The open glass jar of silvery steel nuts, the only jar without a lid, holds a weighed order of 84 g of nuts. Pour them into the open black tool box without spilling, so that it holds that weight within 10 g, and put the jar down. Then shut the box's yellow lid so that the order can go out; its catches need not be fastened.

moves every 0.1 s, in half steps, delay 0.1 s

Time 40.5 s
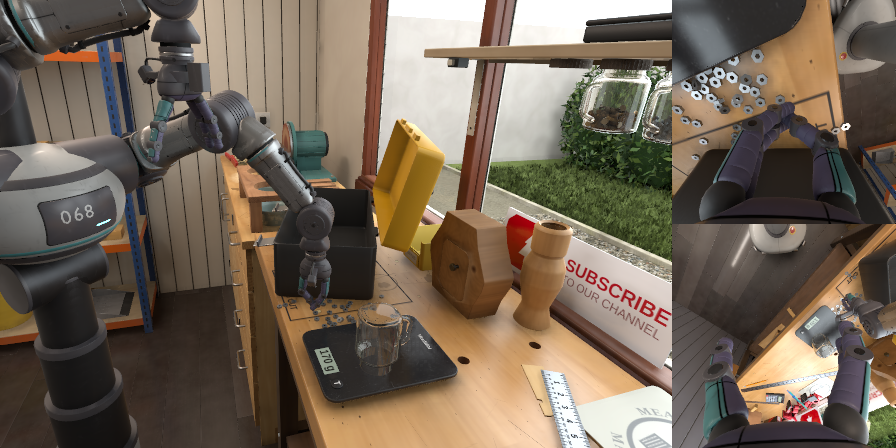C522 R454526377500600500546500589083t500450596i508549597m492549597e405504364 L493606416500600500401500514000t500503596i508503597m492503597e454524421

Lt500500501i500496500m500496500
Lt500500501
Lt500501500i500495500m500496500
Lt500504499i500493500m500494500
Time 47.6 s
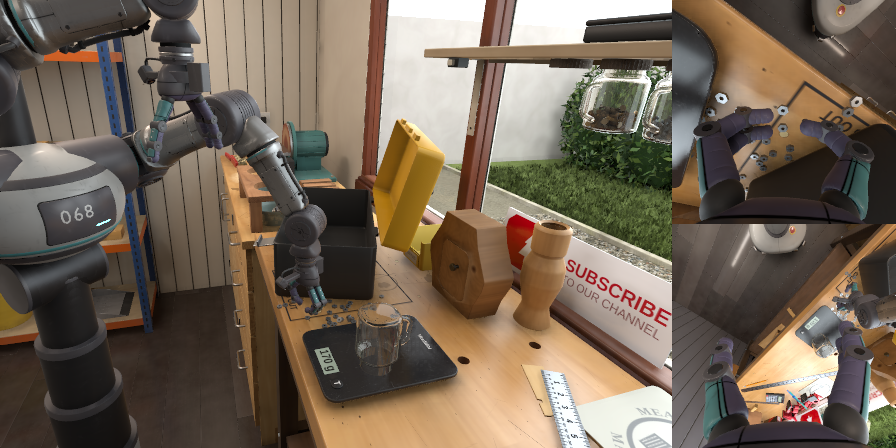C522 R454526377500600500546500589083t500450596i508549597m492549597e405504364 L489609416500600500429500570021t500519584i508487584m492487584e456523425

Lt500493498i500504499m500504499
Lt500489494i500508496m500508496
L500502500t500499500i500501500m500501500
L500514500t500501502i500497501m500497501
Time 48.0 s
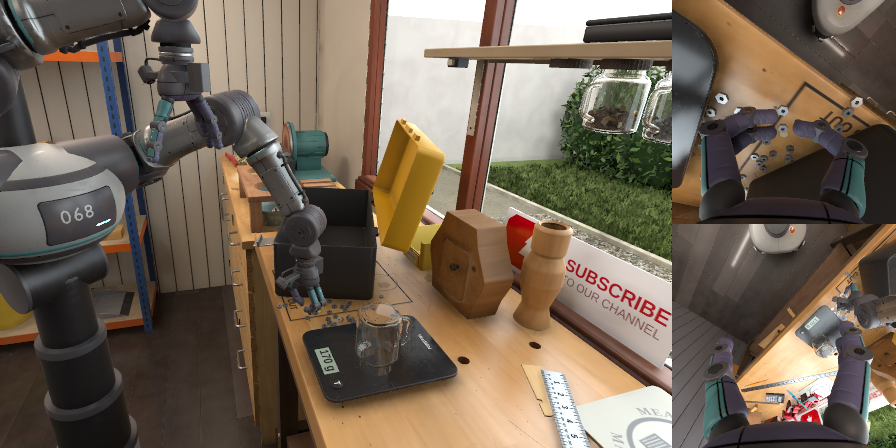C522 R454526377500600500546500589083t500450596i508549597m492549597e405504364 L489609416500600500429500570008t500511581i508491583m492491583e456523425

L500524500
L500526500
L500520500
L499514502
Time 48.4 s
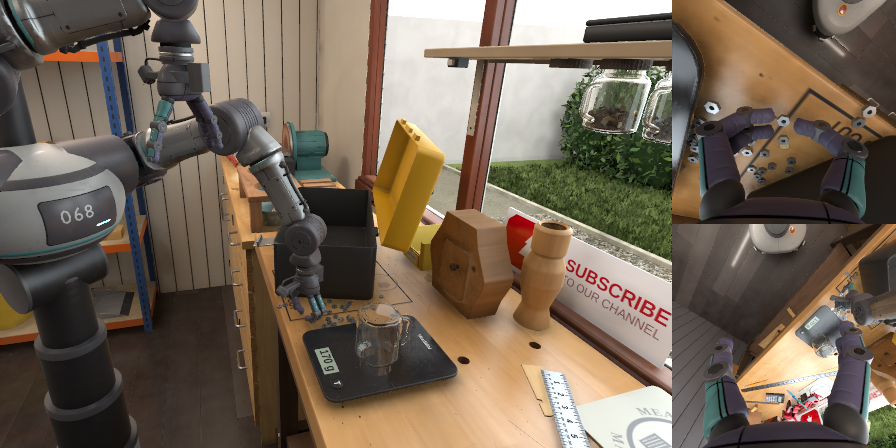C522 R454526377500600500546500589083t500450596i508549597m492549597e405504364 L489614416500600500429500570014t500513584i508488584m492488584e457526425

L499508502
L500504500
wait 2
Lt500497500i500502500m500502500
Lt500495500i500504500m500504500
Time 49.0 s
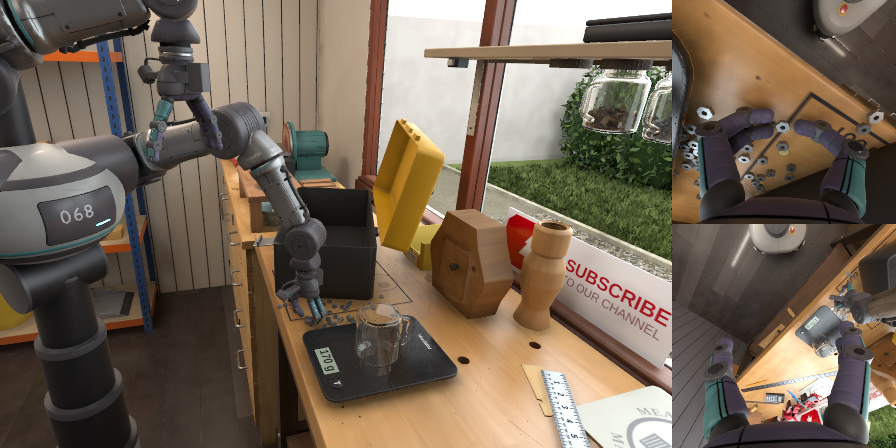C522 R454526377500600500546500589083t500450596i508549597m492549597e405504364 L489616416500600500429500570015t500513584i508487584m492487584e458528425

hold
Lt500496501i500504501m500504501
Li500504501m500504501
Lt500498501i500504501m500504501
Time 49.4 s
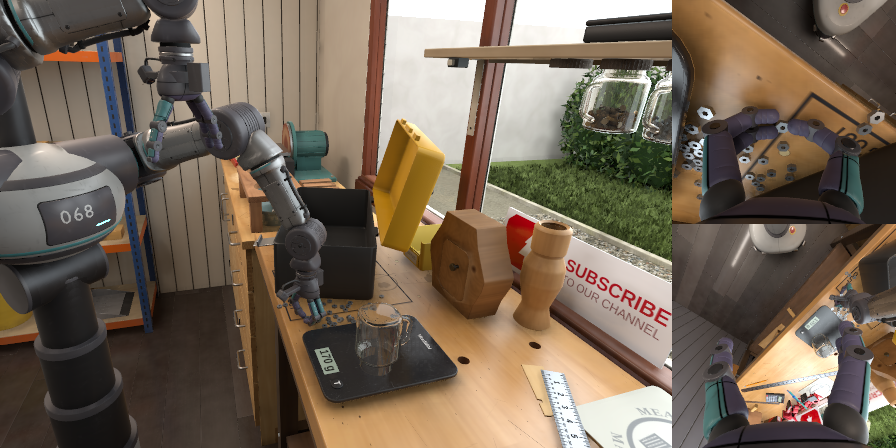C522 R454526377500600500546500589083t500450596i508549597m492549597e405504364 L489616416500600500429500570006t500508584i508491584m492491585e458528425

Lt500497500i500505500m500505500
Lt500496500i500505500m500506500
Li500505500
Lt500500499i500505499m500501499
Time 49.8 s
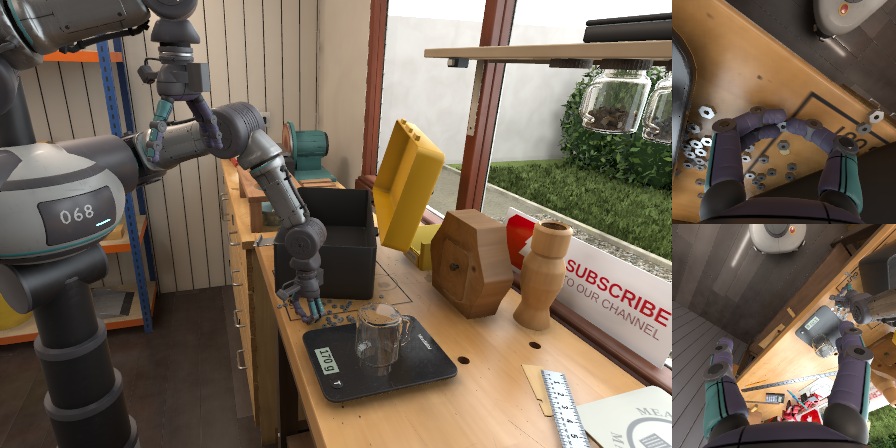C522 R454526377500600500546500589083t500450596i508549597m492549597e405504364 L489615416500600500429500570001t500507585i508497585m492492586e458528425

Li500505500
Lt500497498i500501499m500504498
Lt500496498i500501499
Lm500505499
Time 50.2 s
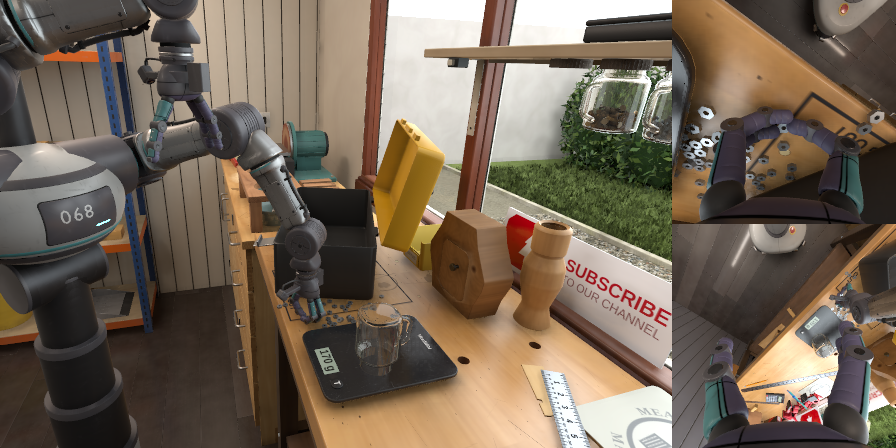C522 R454526377500600500546500589083t500450596i508549597m492549597e405504364 L489615416500600500429500570000t500507584i508501584m492492585e458528425

Li500500499
hold
Lm500505498
hold
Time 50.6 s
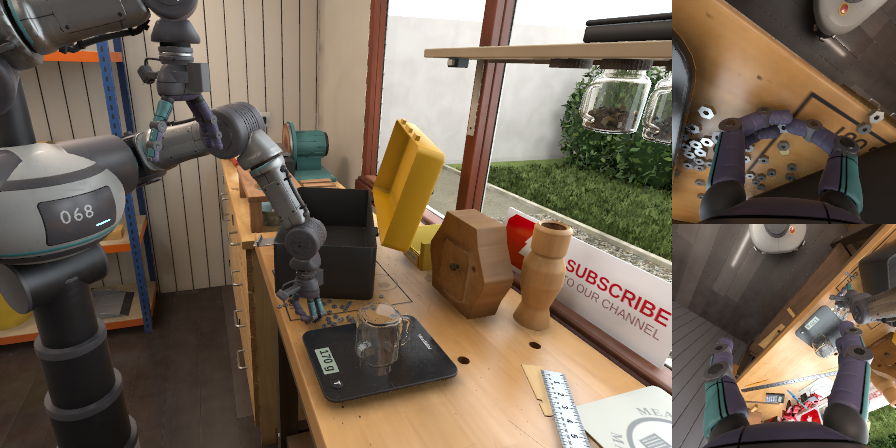C522 R454526377500600500546500589083t500450596i508549597m492549597e405504364 L489615416500600500429500570000t500507584i508500584m492492585e458528425

L499496502
L499488502
L500482500
L498480499
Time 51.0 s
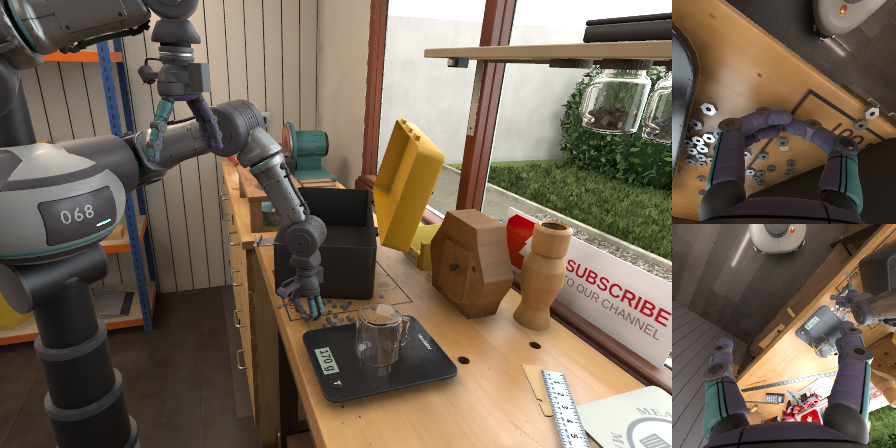C522 R454526377500600500546500589083t500450596i508549597m492549597e405504364 L489614416500600500429500570000t500507584i508500584m492493585e457527425

L498476499
L500472500t500498499
L500480500i500501499m500501500
L499492502i500502499
